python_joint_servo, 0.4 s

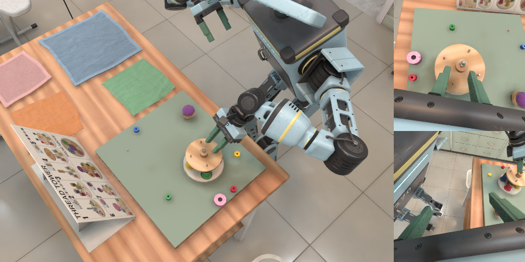R joints 101 32 -32 123 -61 89 -30, 326 -61 274, -21 74 -64, 83 48 28, 110. L joints 136 63 -95 126 -110 80 66, 522 287 156, 62 5 -78, 5 -100 -2, 35. Torso joints 415. Base. Camera 816 772 1202, -22 -46 -86, -90 43 0
right.servo_j([1.762, 0.554, -0.567, 2.138, -1.067, 1.550, -0.525])
right.gripper.move(0.110)
left.servo_j([2.381, 1.103, -1.663, 2.192, -1.922, 1.400, 1.160])
left.gripper.move(0.035)
torso.move(0.415)
base.move(0.000, 0.000, 0.000)

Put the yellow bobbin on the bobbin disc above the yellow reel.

right.servo_j([1.765, 0.553, -0.566, 2.138, -1.066, 1.551, -0.523])
left.servo_j([2.333, 1.306, -1.647, 2.334, -1.801, 1.294, 0.856])
left.gripper.move(0.039)
